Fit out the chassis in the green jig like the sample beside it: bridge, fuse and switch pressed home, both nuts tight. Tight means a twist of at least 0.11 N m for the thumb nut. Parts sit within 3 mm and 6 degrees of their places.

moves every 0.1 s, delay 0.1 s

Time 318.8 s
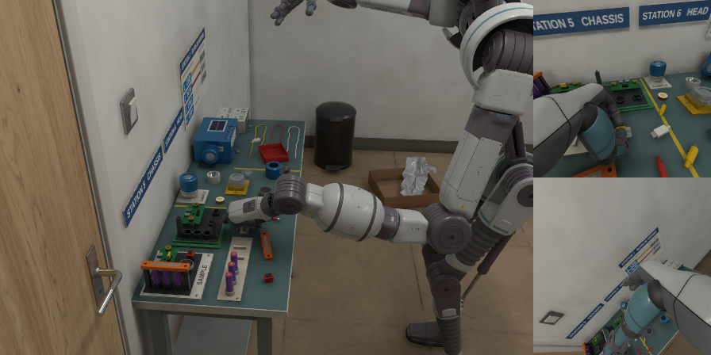C532 R519610648448552432437530571119t521486652i530630654m506630655e570621768 L483749584493590543600504508002t524459633i527428635m509444579e622733562

Lt500499500m500500507
Lt500499500m500500507
Lm500501506
Lm500501504
hold
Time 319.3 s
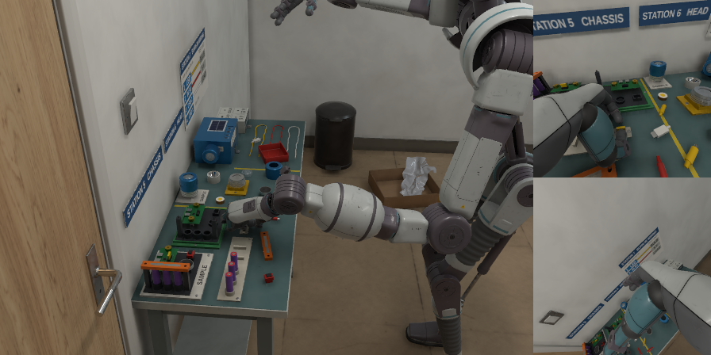C532 R519610648448552432437530571119t521486652i530630654m506630655e570621768 L483749584493590543600504508007t524461633i526423636m509445590e622733562

hold
L500492499
L500485500500501500500
L499483500498506500500
L499490501497512500500
L498493500495517500500
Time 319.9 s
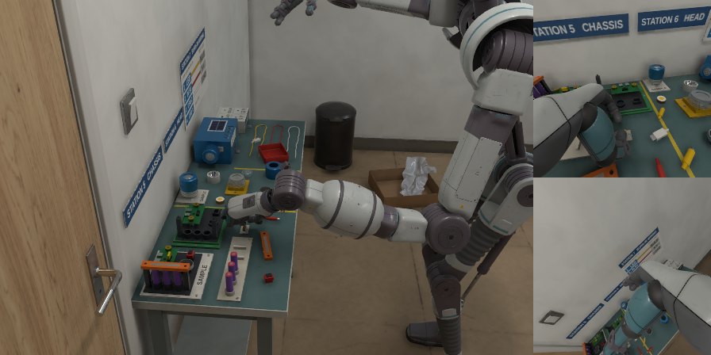C532 R519610648448552432437530571119t521486652i530630654m506630655e570621768 L483744584495590543600504505007t524461633i526423636m509446593e620732560

L498496500495519500500
L497495500495519501500
L498495500495520501500
L499495500495520502500
L499495500496520502500
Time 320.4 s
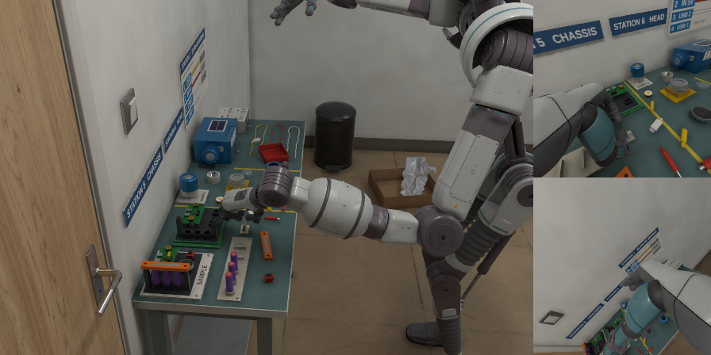C532 R519610648448552432437530571119t521486652i530630654m506630655e570621767 L483742584505593535597504477007t524461633i526423636m509446593e611725549

L499495500496519502500
L498495500496519503500
L499496500496518503500
L500497500497516502500
L499497500498512502500
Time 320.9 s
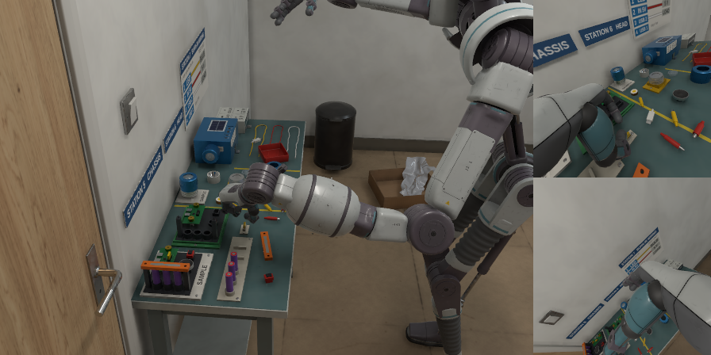C532 R519610648448552432437530571119t521486652i530630654m506630655e570621767 L482739583511597523582504442007t524461633i526423636m509446593e603718542

L499498501498508501500
L500499500499504501500
hold
hold
hold
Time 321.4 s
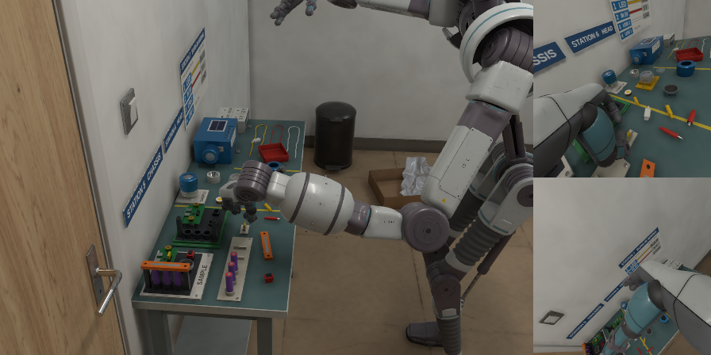C532 R519610648448552432437530571119t521486652i530630654m506630655e570621767 L482739583512597519573504432007t524461633i526423636m509446593e600716540

hold
Lt500504505i498495506
Lt500518516i496479517
Lt500534520i496460518
Lt501541513i498461509
Lt499532503i499472499
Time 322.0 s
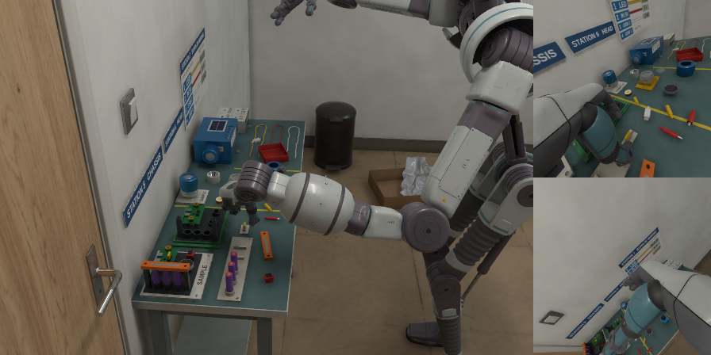C532 R519610648448552432437530571119t521486652i530630654m506630655e570621768 L482739583512597519573504432037t524479649i522399653m509446593e600716540

Lt497518499i500487498
Lt497509498
hold
hold
hold
hold
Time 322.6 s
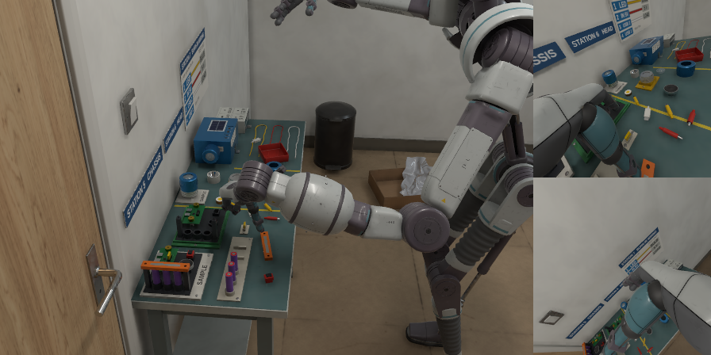C532 R519610648448552432437530571119t521486652i530630654m506630655e570621768 L482739583512597519573504432085t522513652i522370653m509446593e600716540

hold
L500500500500502500500t500490502i500510502
L500499500499503500500t500487502i500513502
L499499500499504501500t500485501i500514501
L500499501499506501500t500488500i500511500
L500499501499508501500t500490500i500510500
L500498500499509502500t500490500i500510500
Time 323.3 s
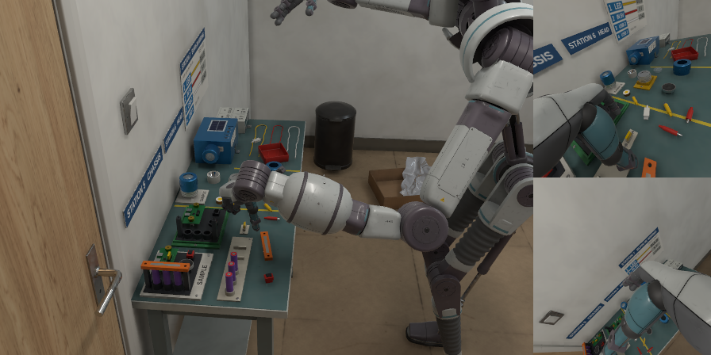C532 R519610648448552432437530571119t521486652i530630654m506630655e570621768 L482739583512598517569504428060t522497653i522388655m509446593e598715540

L499498500498509502500t500489500i500511500
L500498500498510502500t500489500i500511500
L500497500498511503500t500490500i500511500
L500498500499512503500t499491500i500510500
L500498500499512503500t500491500i501511500
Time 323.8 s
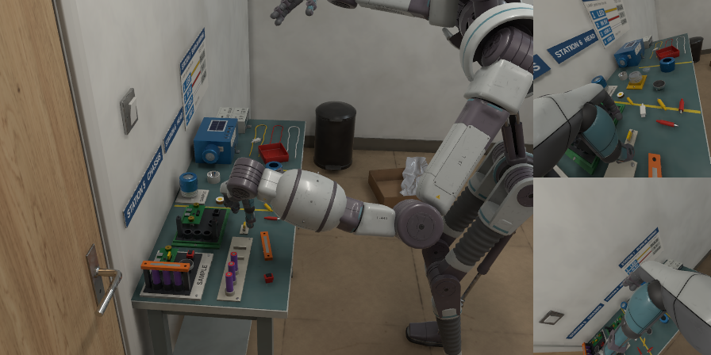C532 R519610648448552432437530571119t521486652i530630654m506630655e570621767 L482737583511599512556504417036t522481653i522405655m509446593e594712539

L500498500499511502500t500491500i500505500
L500498500499511503500t500492500i500505500
L500498500499511503500t501497499i501506499
L500498500499511503500t501484496i503521495m500500497
L499497500499511503500t500499500i500501500m500500501
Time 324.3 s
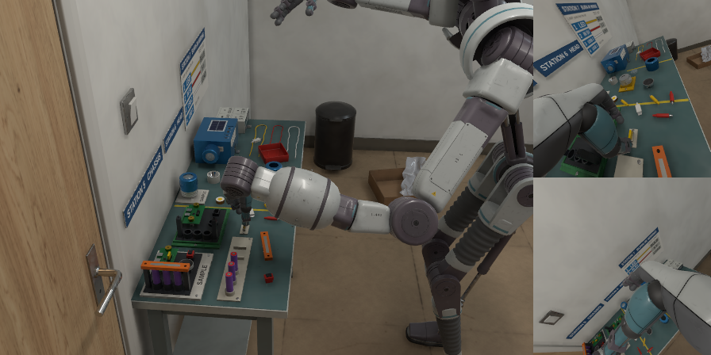C532 R519610648448552432437530571119t521486652i530630654m506630655e570621767 L482737583508599508538505408018t521469653i523416655m509446593e591709538

L500498500499512503500t501492499i501506499m500500499
L500498500499512503500t499506502i498490503m500500502
L500499500499511503500i499494501
L500498500500511502500i499493501
L501499500500510502500
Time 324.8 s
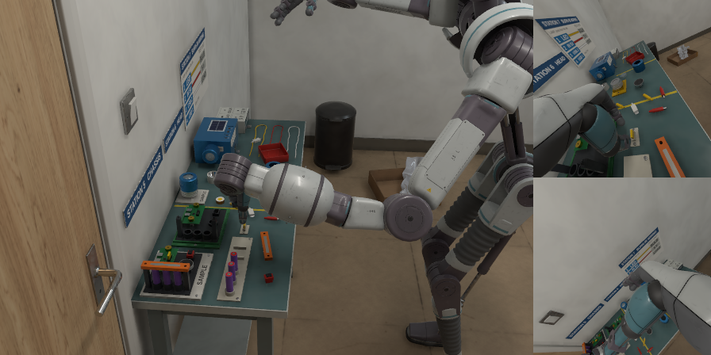C532 R519610648448552432437530571119t521486652i530630654m506630655e570621767 L482736583504600505518505402013t521466653i523419655m509446593e587706537

L500499499500509502500
L500500499500508502500
L500500500500507502500
L500501500500505501500
L500501500500503501500
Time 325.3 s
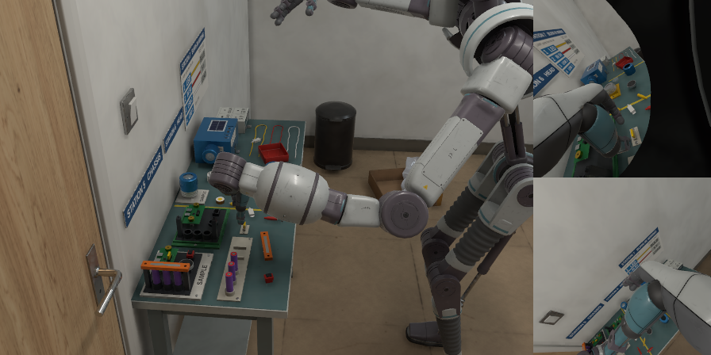C532 R519610648448552432437530571119t521486652i530630654m506630655e570621767 L482735583501600505503505400016t521468653i523417655m509446593e584703537

hold
hold
hold
L504505502500501500500t500498500
L507511504499502500500t500494499i500504499m500500499
L506515503t500498500i500501500m499500500
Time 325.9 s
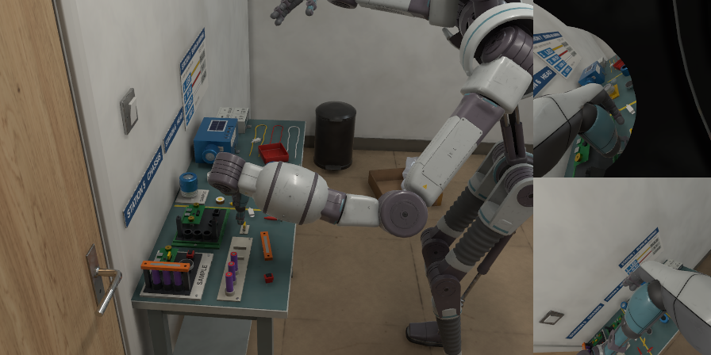C532 R519610648448552432437530571119t521486652i530630654m506630655e570621768 L482736583500600505499505400016t521467653i523417655m509446593e584703537

L502514501t500498500i500501500
L500512500t501496499i501503499m500500498
L500510500t500501500i500499500m501500500
L500505500i500499500
L500503501i499499501m500500501
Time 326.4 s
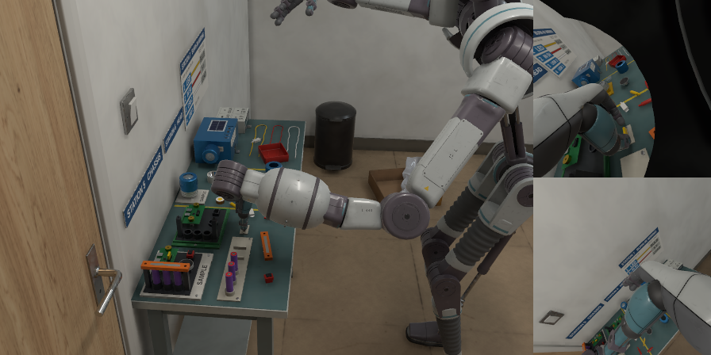C532 R519610648448552432437530571119t521486652i530630654m506630655e570621768 L484743584500600504498504400009t522462653i524420654m509446592e586705538

hold
hold
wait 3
Lt500498500i500502500
Lt501495500i501505500
Li501505500
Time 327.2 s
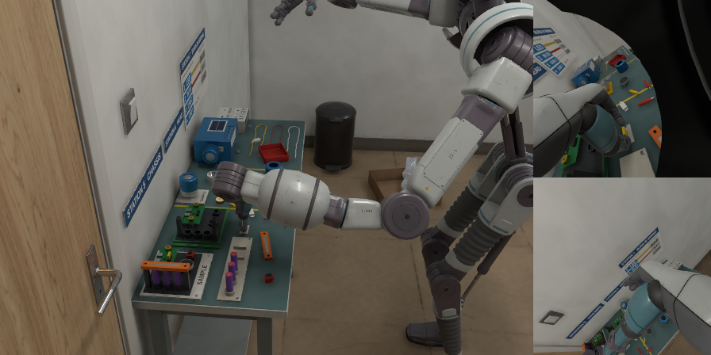C532 R519610648448552432437530571119t521486652i530630654m506630655e570621768 L484743584500600504498504400011t521464653i523420655m509446593e586705538

Lt500495500i501505500
Lt500496500i501505500
Lt500499499i500502499
Lt500496498i500505498m500500498
Lt501491497i501509497m500501496
